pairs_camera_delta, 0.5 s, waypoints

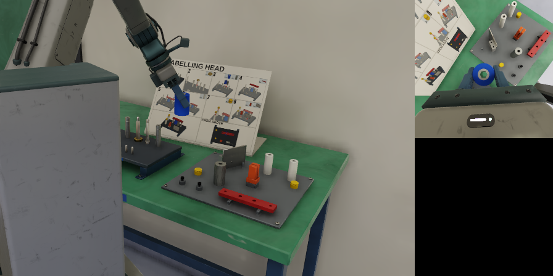R -70 -108 1100, 47 77 43, 22 36 -90, 44. Base. Camera 497, 5 -93 -36

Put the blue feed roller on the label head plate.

position x=-146 y=-10 z=+91 rotation rx=-0.8 ry=+10.7 rz=+4.5 grip=-10 | base forward=+0 left=+0 turn_left=+0.0
